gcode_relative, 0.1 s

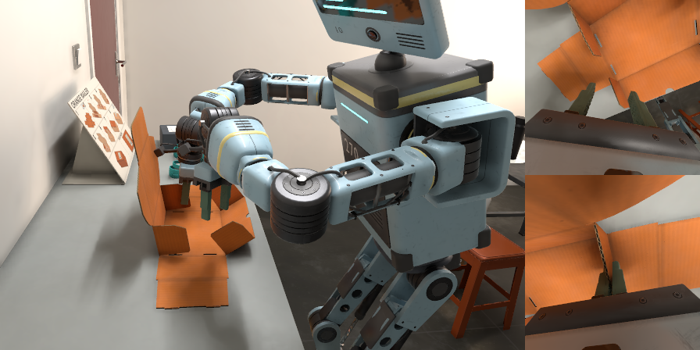R 534 -169 42, 9 0 -100, 0 -100 0, 2. L 465 60 131, 1 1 -100, -67 -74 -2, 59. Base. Camera 545 923 594, -19 -90 -39, -98 17 8

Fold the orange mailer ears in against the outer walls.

T1 G91 G1 X0.0 Y0.0 Z0.0 A0.0 B0.0 C0.0 S0.0
T2 G91 G1 X-3.4 Y0.5 Z-0.1 A0.3 B-0.4 C-4.0 S92.1
